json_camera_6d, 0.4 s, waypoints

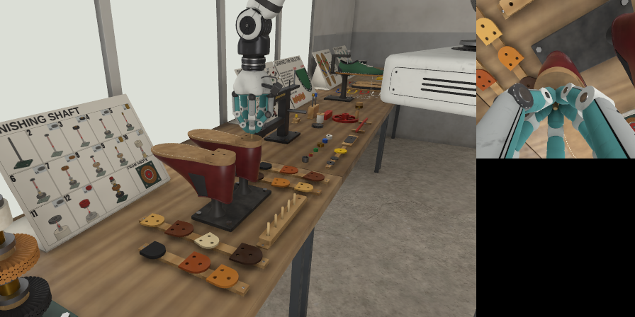R 38 -85 894, 0 92 39, -92 -15 36, 8, tips 0 -12 147, 11 -4 148, 7 9 147, -7 10 149, -12 -3 148. Camera 464, -1 -93 -37
{"arm": {"position": [0.038, -0.085, 0.894], "rotation": [-0.391, 0.359, -0.848, -0.921, -0.151, 0.360], "gripper": 0.008, "thumb": [0.000, -0.012, 0.147], "index": [0.011, -0.004, 0.148], "middle": [0.007, 0.009, 0.147], "ring": [-0.007, 0.010, 0.149], "little": [-0.012, -0.003, 0.148]}}

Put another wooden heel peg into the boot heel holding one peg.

{"arm": {"position": [0.057, -0.105, 0.871], "rotation": [-0.391, 0.349, -0.852, -0.921, -0.145, 0.363], "gripper": 0.027, "thumb": [0.000, -0.021, 0.147], "index": [0.020, -0.007, 0.147], "middle": [0.012, 0.018, 0.147], "ring": [-0.013, 0.017, 0.147], "little": [-0.020, -0.006, 0.147]}}
